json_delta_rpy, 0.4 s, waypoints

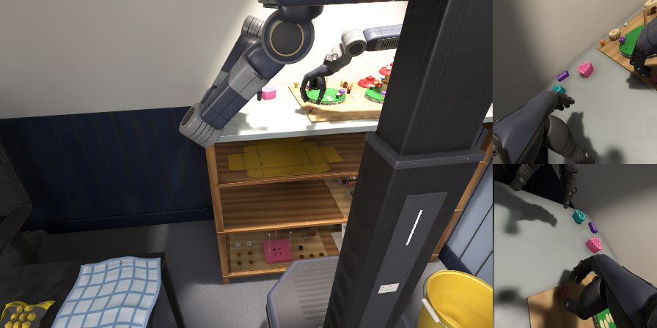R 428 24 922, 0 0 -100, 74 67 0, 33, tips 15 23 124, 24 70 125, 6 71 125, -10 40 66, -22 39 60. L 407 234 975, 0 0 -100, -100 0 0, 96, tips 15 12 123, 21 -106 124, 4 -106 125, -13 -107 122, -28 -104 102. Base. Camera -532 367 1303, 83 -8 -55, -11 -99 -3

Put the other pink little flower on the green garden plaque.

{"right": {"position": {"x": -0.1, "y": 0.0, "z": -30.2}, "rotation": {"roll": -0.4, "pitch": -0.4, "yaw": 0.0}, "grip": 0.33, "thumb": {"thumb_x": 0.0, "thumb_y": 0.1, "thumb_z": 0.0}, "index": {"index_x": 0.0, "index_y": 0.1, "index_z": 0.0}, "middle": {"middle_x": 0.0, "middle_y": 0.1, "middle_z": 0.0}, "ring": {"ring_x": 0.0, "ring_y": 0.1, "ring_z": 0.1}, "little": {"little_x": 0.2, "little_y": 0.0, "little_z": 0.0}}, "left": {"position": {"x": 0.2, "y": -0.1, "z": -0.1}, "rotation": {"roll": 0.0, "pitch": -0.1, "yaw": 0.0}}}
